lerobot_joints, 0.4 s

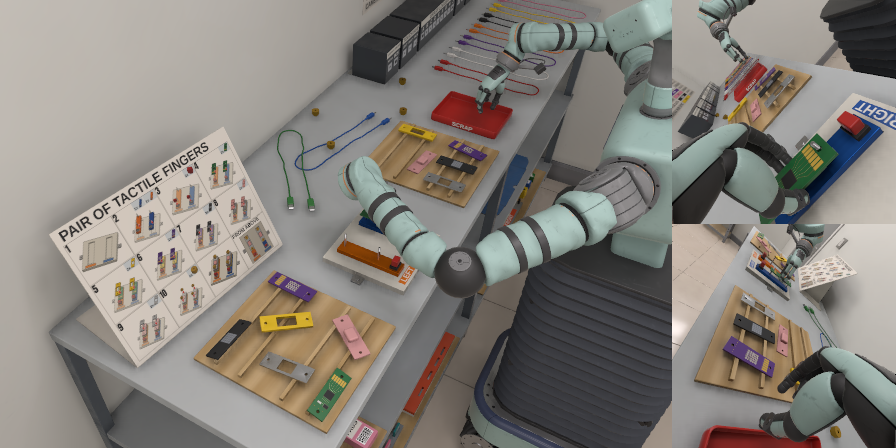R joints 45 80 -30 120 115 -70 5, 449 -235 952, 0 0 -100, 50 86 0, 16, tips 13 19 105, 13 59 105, 6 37 62. L joints 53 62 -34 87 135 -96 -34, 513 255 900, 0 -1 -100, 1 100 -1, 29, tips 13 -19 104, 17 -60 105, 3 -61 105. Torso joints 212. Base. Camera 87 1226 1847, 36 -64 -68, -86 -50 1
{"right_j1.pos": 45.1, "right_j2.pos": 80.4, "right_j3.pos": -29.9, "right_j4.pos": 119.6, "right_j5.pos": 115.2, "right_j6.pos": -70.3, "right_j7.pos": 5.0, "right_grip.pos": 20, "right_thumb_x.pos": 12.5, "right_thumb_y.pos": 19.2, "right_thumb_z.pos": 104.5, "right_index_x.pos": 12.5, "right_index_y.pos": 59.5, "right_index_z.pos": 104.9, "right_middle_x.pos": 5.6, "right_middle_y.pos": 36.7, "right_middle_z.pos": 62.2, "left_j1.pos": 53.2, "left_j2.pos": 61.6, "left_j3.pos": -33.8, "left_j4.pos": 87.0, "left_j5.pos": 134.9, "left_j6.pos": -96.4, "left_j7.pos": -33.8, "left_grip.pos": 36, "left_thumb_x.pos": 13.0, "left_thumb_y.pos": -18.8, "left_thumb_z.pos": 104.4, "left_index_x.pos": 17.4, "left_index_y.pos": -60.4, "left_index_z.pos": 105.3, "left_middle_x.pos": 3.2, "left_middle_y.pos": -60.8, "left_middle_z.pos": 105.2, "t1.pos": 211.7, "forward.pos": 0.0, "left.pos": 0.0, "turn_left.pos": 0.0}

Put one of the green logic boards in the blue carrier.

{"right_j1.pos": 45.1, "right_j2.pos": 80.4, "right_j3.pos": -29.9, "right_j4.pos": 119.6, "right_j5.pos": 115.2, "right_j6.pos": -70.3, "right_j7.pos": 5.0, "right_grip.pos": 20, "right_thumb_x.pos": 12.9, "right_thumb_y.pos": 19.5, "right_thumb_z.pos": 104.1, "right_index_x.pos": 12.4, "right_index_y.pos": 59.3, "right_index_z.pos": 104.9, "right_middle_x.pos": 5.6, "right_middle_y.pos": 36.4, "right_middle_z.pos": 62.1, "left_j1.pos": 51.5, "left_j2.pos": 60.9, "left_j3.pos": -33.6, "left_j4.pos": 87.0, "left_j5.pos": 132.7, "left_j6.pos": -94.8, "left_j7.pos": -35.0, "left_grip.pos": 18, "left_thumb_x.pos": 14.6, "left_thumb_y.pos": -33.5, "left_thumb_z.pos": 100.8, "left_index_x.pos": 17.7, "left_index_y.pos": -51.3, "left_index_z.pos": 103.3, "left_middle_x.pos": 3.4, "left_middle_y.pos": -55.9, "left_middle_z.pos": 103.9, "t1.pos": 211.7, "forward.pos": -0.1, "left.pos": -0.2, "turn_left.pos": 0.0}
